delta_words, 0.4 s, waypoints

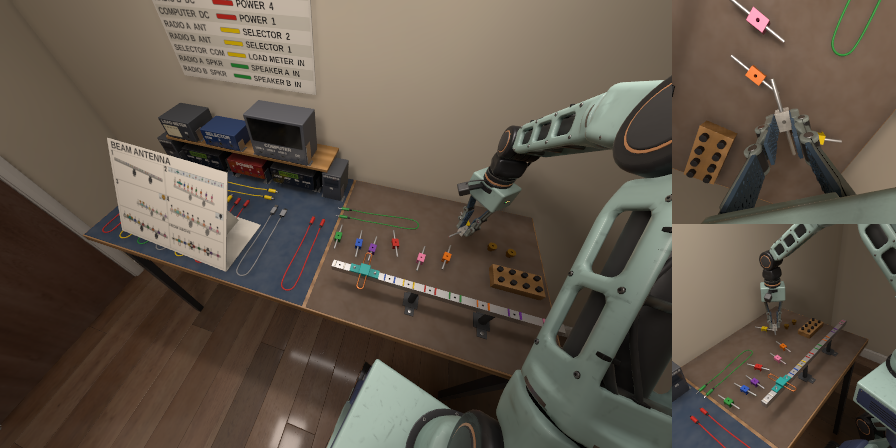R 386 580 452, 1 100 1, -42 0 91, 19. Head 33 52. Camera 676, 0 78 62, 100 0 0

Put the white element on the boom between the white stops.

R left 142 up 39 near 47 tipnear 1 ccw 18 close 8 E499500
